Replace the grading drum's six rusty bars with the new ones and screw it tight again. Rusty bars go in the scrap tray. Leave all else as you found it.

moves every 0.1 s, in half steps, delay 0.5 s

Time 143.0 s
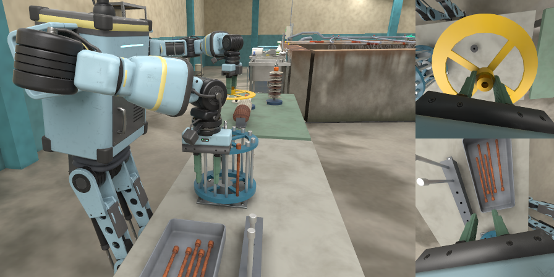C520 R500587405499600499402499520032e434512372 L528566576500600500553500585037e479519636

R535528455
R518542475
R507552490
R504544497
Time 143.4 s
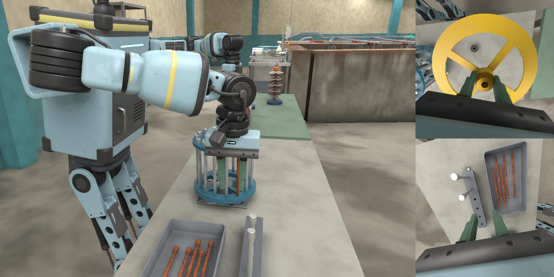C520 R513583388499600501402499520032e440512375 L528566576500600500553500585037e479519636

R500528500
R499514502
R499506502
hold
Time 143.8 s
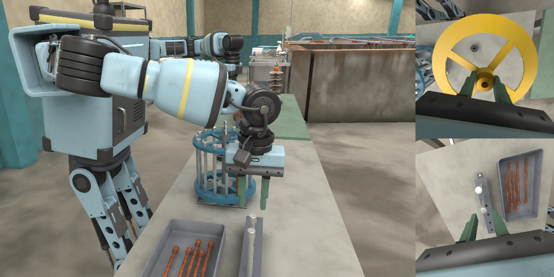C520 R522589378499600501402499520032e447516379 L528566576500600500553500585037e479518636

hold
R500500500500500500468
hold
hold
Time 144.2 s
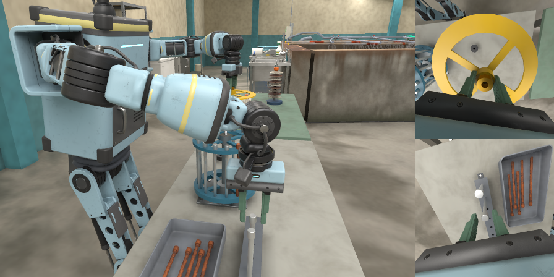C520 R522596378500600500402500520032e449519380 L528566576500600500553500585037e479518636

hold
hold
hold
hold
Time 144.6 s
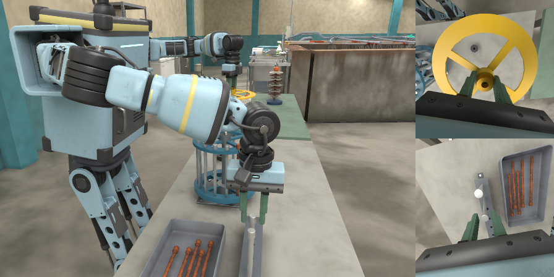C520 R522596378500600500402500520020e449519380 L528566576500600500553500585037e479518636

hold
R498482499
R498460499
R501428498
R500406500e491454495
R499394506e492448498
R500392513e495454502
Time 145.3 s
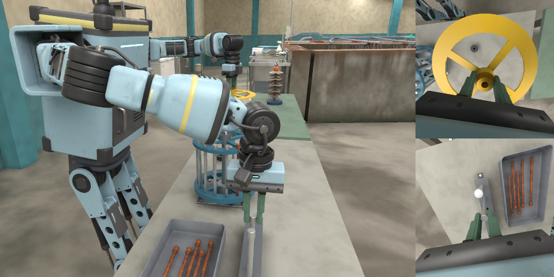C520 R522596378500600500402500520015e449519380 L528566576500600500553500585037e479518636

R504392522e499456506
R506398535e506456510
R508406549e510458515
R510412562e514460521
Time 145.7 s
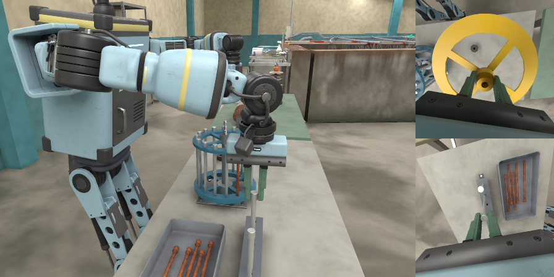C520 R522579378500600500402500520015e447513379 L528566576500600500553500585037e479518636

R511420576e520462527
R513436586e527468530
R513450593e529472534
R515458599e532472538
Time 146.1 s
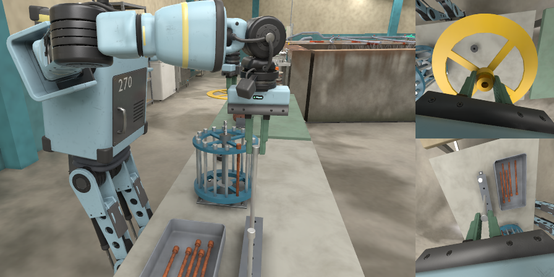C520 R523556384500600500402500520015e446503380 L528566576500600500553500585037e479519636

R516466602e535474544
R517478604e538482548
R518480607e539484550
R518492607e540488556
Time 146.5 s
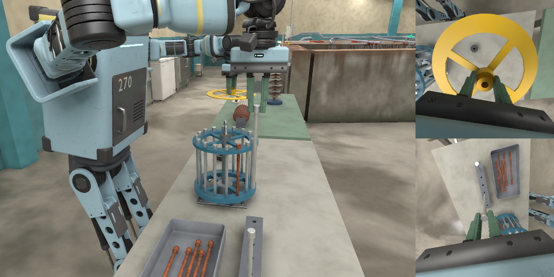C520 R526540401500600500402500520015e450495385 L528566576500600500553500585037e479518636

R518496607e540490560
R517494609e538490564
R515502608e540496569
R516502606e538498573
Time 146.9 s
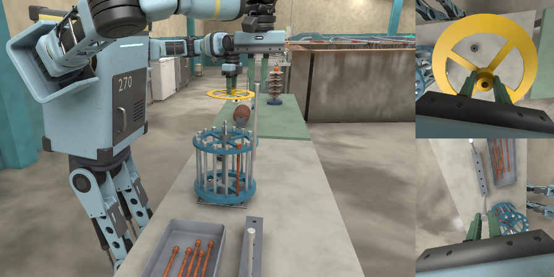C520 R530533424500600500402500520015e458489395 L528566576500600500553500585037e479518636

R518496607e534496580
R517502609e533502586
R515500608e528502592
R514502601e522506591
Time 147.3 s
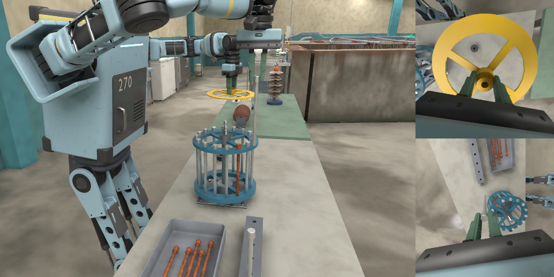C520 R534533448500600500402499520015e467487408 L528566576500600500553500585037e479518636

R510514578e517510570
R508528552
R506526523
R502516505
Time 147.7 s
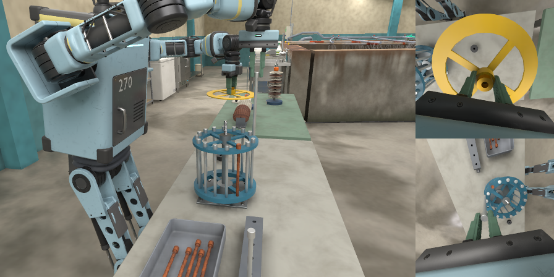C520 R538533472499600500402499520015e475487426 L528566576500600500553500585037e480519636

R498508499500500500500
R498504499
hold
hold
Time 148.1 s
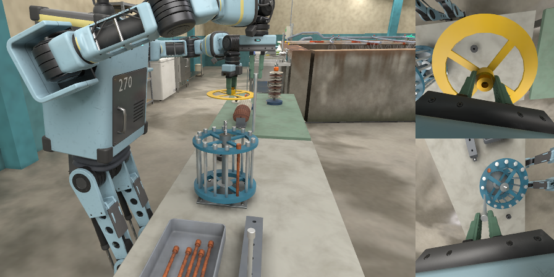C520 R540537488499600500402499520015e479489441 L528566576500600500553500585037e479519636

hold
R500508500
R501516498
R501522498
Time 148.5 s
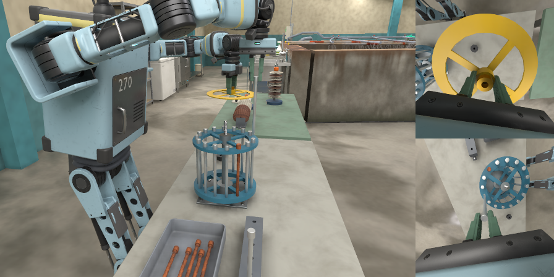C520 R540539488500600500402500520015e479490442 L528566576500600500553500585037e479518636

R500522500
R500520500
R498516499
R498508499
hold
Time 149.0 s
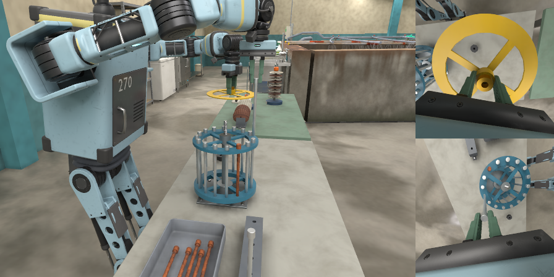C520 R540541488499600500402499520015e480492442 L528566576500600500553500585037e479518636

hold
R500516500
R500538500
R498568499e506526489
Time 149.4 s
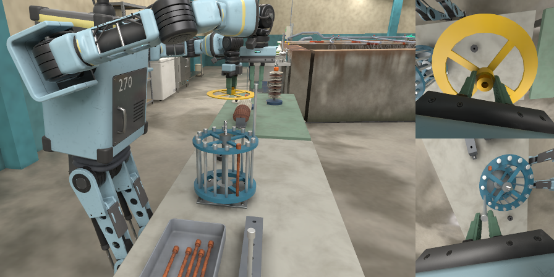C520 R540545488499600500402499520015e480494440 L528566576500600500553500585037e479518636

R498592499e507536490
R498604499e508548493
R500604500e506552497
R500598500
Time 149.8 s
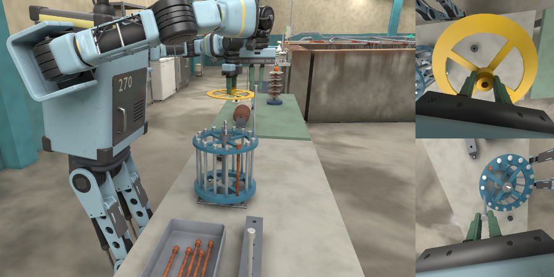C520 R540547488500600500402500520015e480495440 L528566576500600500553500585037e479518636

R500588500
R501560498
R498536499
R498524499
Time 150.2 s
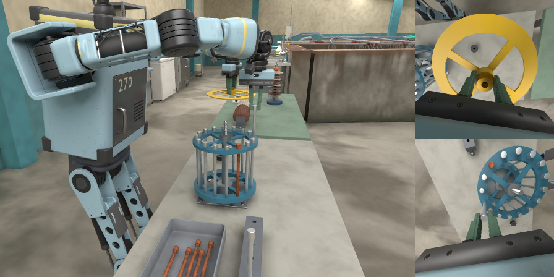C520 R540566488499600500402499520015e482503439 L528566576500600500553500585037e479518636

R498522499
R500512500
R500502500
R500500500
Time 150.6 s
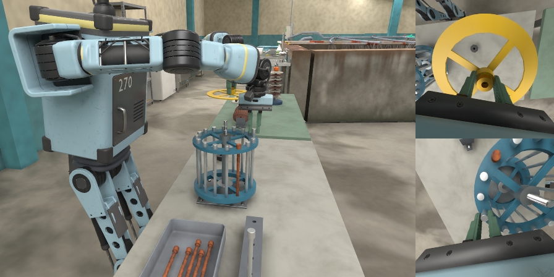C520 R540585487499600500402499520015e483513439 L528566576500600500553500585037e479518636

R500500500499500497500
hold
hold
R501500498500500500513
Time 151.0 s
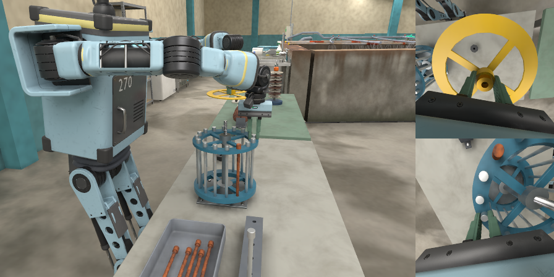C520 R540589487499600500402499520015e483516439 L528566576500600500553500585037e479518636

hold
hold
hold
R500498500
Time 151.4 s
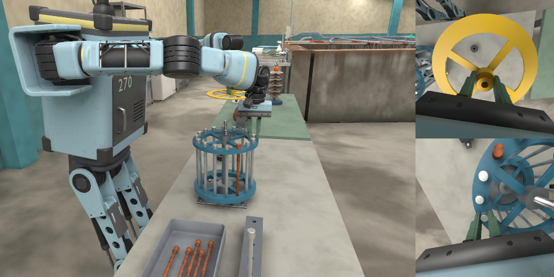C520 R540589487500600499402500520015e483516439 L528566576500600500553500585037e479518636

R500484500
R498468499e500476496
R496456495e497466489
R490454485
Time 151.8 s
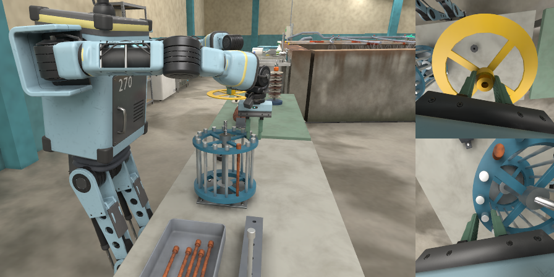C520 R540589487500600499402500520028e483516439 L528566576500600500553500585037e479518636

R475462462
R458482439
R447494422e471476405
R444500418e466480407
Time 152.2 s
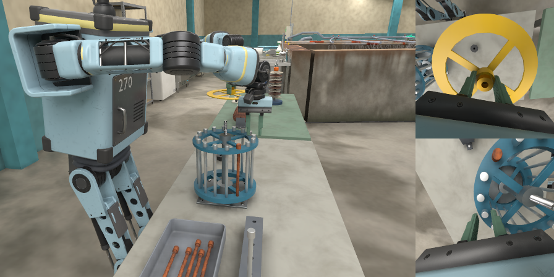C520 R540585487500600499402500520028e483514439 L528566576500600500553500585037e479519636

R454512432e471492428
R468526453501500503500e480506453
R485538478
R496546495
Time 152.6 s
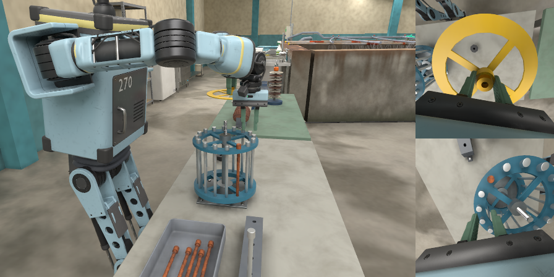C520 R534578477500600499402501520028e481507428 L528566576500600500553500585037e479519636

R500538500
R500522500
R500508500
R498504499
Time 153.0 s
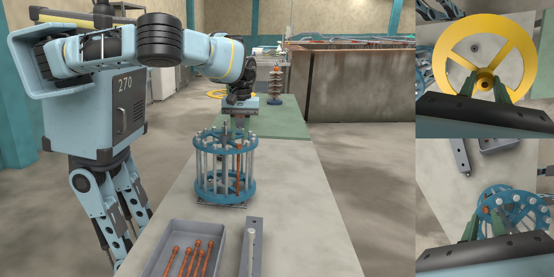C520 R525582464500600500402500520028e474505411 L528566576500600500553500585037e479519636

hold
R500500500500500500472
hold
hold
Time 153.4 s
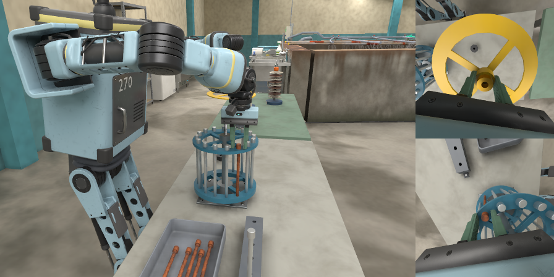C520 R525589464499600500402500520028e475510411 L528566576500600500553500585037e479518636

hold
hold
hold
R500484500
R500464500
